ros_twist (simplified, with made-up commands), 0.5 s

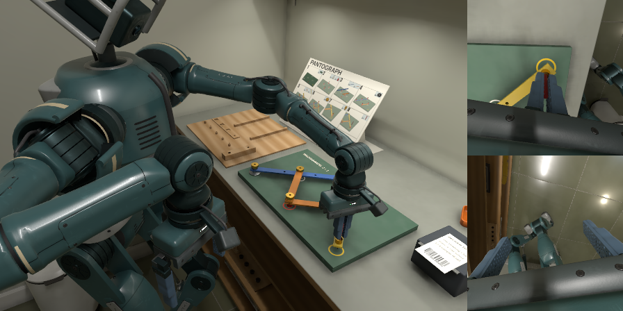R 311 -313 231, -1 0 -100, -38 -92 0, 110. L 566 -13 81, 0 -1 -100, -88 -48 1, 6. Base. Camera 466 -663 676, -20 83 -52, 97 22 -3

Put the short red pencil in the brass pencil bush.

right_twist: {linear: {x: 0.000, y: 0.000, z: 0.000}, angular: {x: 0.00, y: 0.00, z: 0.00}}
right_gripper: {position: 0.110}
left_twist: {linear: {x: -0.001, y: 0.000, z: -0.004}, angular: {x: 0.00, y: 0.01, z: 0.00}}
left_gripper: {position: 0.000}
cmd_vel: {linear: {x: 0.000, y: 0.000}, angular: {z: 0.000}}
